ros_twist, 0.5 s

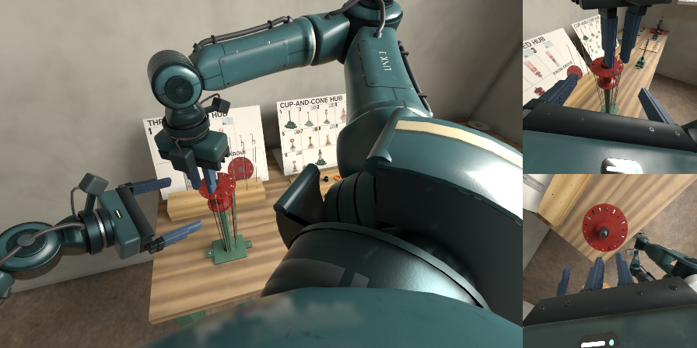R 349 -261 338, 2 -4 -100, -95 -30 -1, 22. L 373 -209 314, -17 -92 -34, -94 25 -21, 110. Base. Head -55 43. Camera 77 -68 659, 42 -60 -68, -82 -57 0

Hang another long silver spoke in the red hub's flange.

right_twist: {linear: {x: 0.093, y: -0.161, z: 0.041}, angular: {x: 0.02, y: 0.00, z: -0.56}}
right_gripper: {position: 0.022}
left_twist: {linear: {x: 0.000, y: 0.000, z: 0.000}, angular: {x: 0.00, y: 0.00, z: 0.00}}
left_gripper: {position: 0.110}
cmd_vel: {linear: {x: 0.000, y: 0.000}, angular: {z: 0.000}}
head: {pan: 0.00, tilt: 0.00}
